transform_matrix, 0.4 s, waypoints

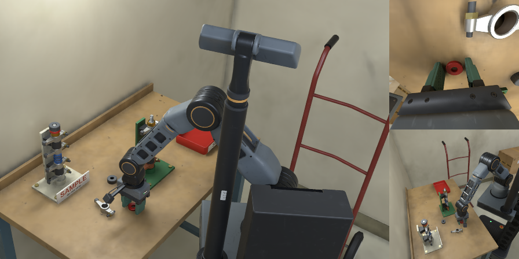R 196 417 12, 0 -1 -100, 54 84 -1, 45. Base. Camera -984 293 1202, 81 -4 -59, 2 -100 8
matrix: -0.839 0.544 0.000 0.196 0.544 0.839 -0.007 0.417 -0.004 -0.006 -1.000 0.012; gripper: 0.045
base: 0.000 0.000 0.000

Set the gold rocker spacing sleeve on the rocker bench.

matrix: -0.839 0.545 0.000 0.199 0.545 0.839 -0.008 0.418 -0.004 -0.006 -1.000 0.026; gripper: 0.050
